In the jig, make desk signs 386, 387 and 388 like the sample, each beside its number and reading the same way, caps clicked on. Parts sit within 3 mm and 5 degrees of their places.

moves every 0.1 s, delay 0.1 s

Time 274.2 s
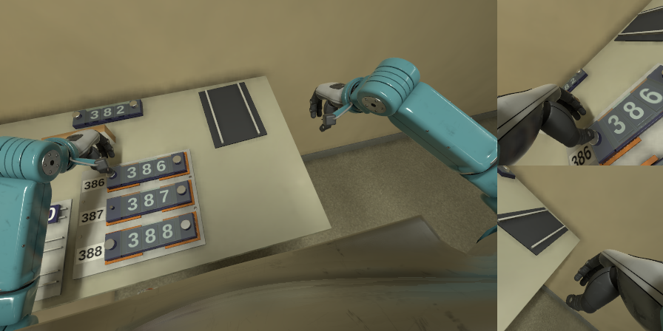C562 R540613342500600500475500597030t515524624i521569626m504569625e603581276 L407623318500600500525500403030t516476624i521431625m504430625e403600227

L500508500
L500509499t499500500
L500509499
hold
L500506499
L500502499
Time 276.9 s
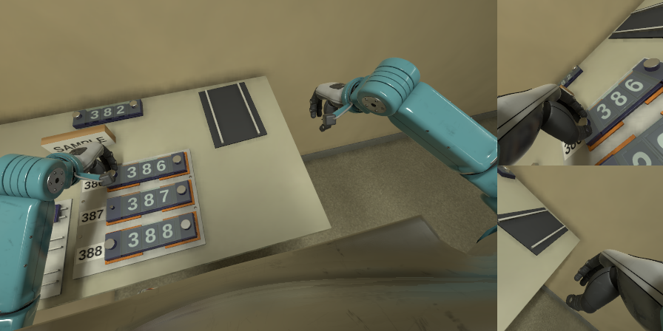C562 R540613342500600500475500597030t515524624i521569626m504569625e603581276 L409626312500600500525500403015t515468624i521439625m504437625e404601220

L500497501
L500497500t500495499
hold
hold
hold
L500502500
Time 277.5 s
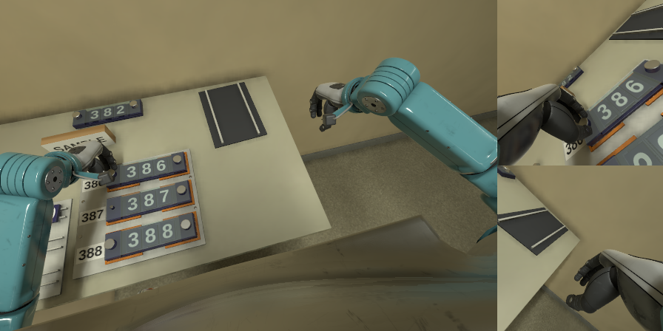C562 R540613342500600500475500597030t515524624i521569626m504569625e603581276 L409625312500600500525500403015t515469625i521439625m504438625e404601220

L500503500
L500503500
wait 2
Lt500496499i500502499m500501500
Lt500499500i500501500
Lt500501500i500499500m500499500
Lt500501500i500498500m500499500
Lt500502500i500498500m500498500
Lt500503500i500497500m500497500
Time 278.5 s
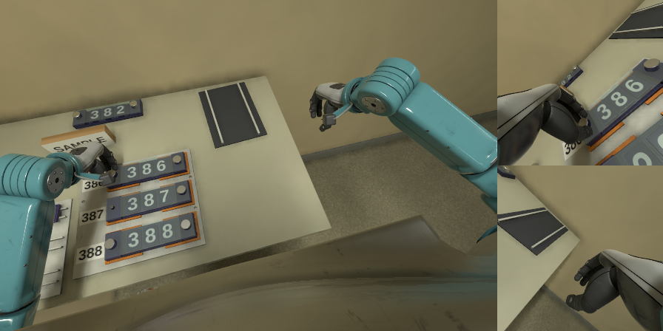C562 R540613342500600500475500597030t515524624i521569626m504569625e603581276 L409626312500600500525500403019t515471625i521437625m504436625e404601220

Lt500506500i500494500m500494500
Li500494500
hold
hold
hold
hold
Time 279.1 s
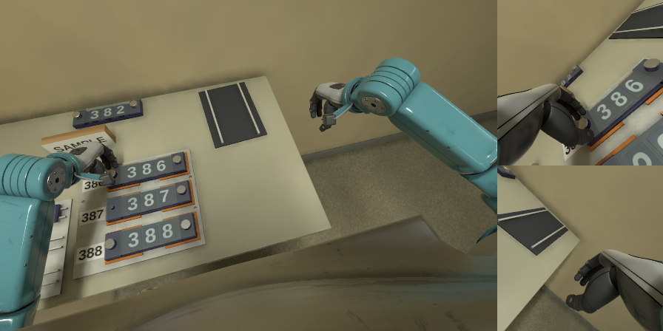C562 R540613342500600500475500597030t515524624i521569626m504569625e603581276 L409626312500600500525500403031t515476625i521430626m504430625e404601220

hold
L500499500
L500496500
L499487500
L497480500
L485483497
L472491494500500500500
